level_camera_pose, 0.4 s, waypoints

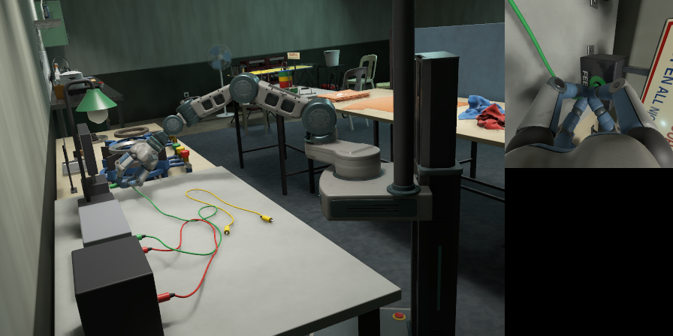R -492 443 1456, -72 62 -31, -68 -56 48, 4, tips 0 -14 153, 10 0 151, 0 9 151, -13 0 153. Base. Camera 502, -3 29 96, 100 10 0
R377611614428562469432444548004t500500500i500500500m500500500r500500500 B500500500

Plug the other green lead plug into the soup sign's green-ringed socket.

R374611611428562469432444548000t500515491i478500485m500479486r525500483
